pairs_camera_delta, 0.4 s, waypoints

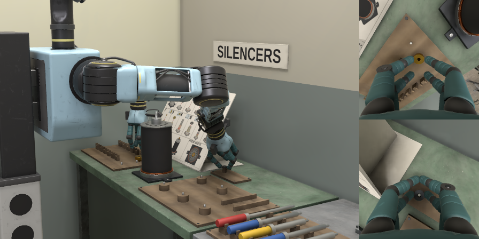R 159 144 1761, 29 72 63, 86 9 -50, 0, tips 19 -6 130, 19 7 131, -19 18 131, -19 -18 131. L -150 93 1892, 0 98 18, -29 17 -94, 19, tips 19 18 131, 19 -18 131, -19 -18 131, -19 18 131. Base. Camera 502, 0 -98 -18

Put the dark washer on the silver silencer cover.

R: position x=-83 y=-124 z=-19 grip=+1 thumb thumb_x=+0 thumb_y=+2 thumb_z=-1 index index_x=+0 index_y=-4 index_z=-2 middle middle_x=+0 middle_y=-6 middle_z=-2 ring ring_x=+0 ring_y=+5 ring_z=-2 | L: position x=+0 y=+0 z=+0 grip=+1 thumb thumb_x=+0 thumb_y=+1 thumb_z=+0 index index_x=+0 index_y=+0 index_z=+0 middle middle_x=+0 middle_y=-1 middle_z=+0 ring ring_x=+0 ring_y=-1 ring_z=+0 | base forward=+0 left=+0 turn_left=+0.0
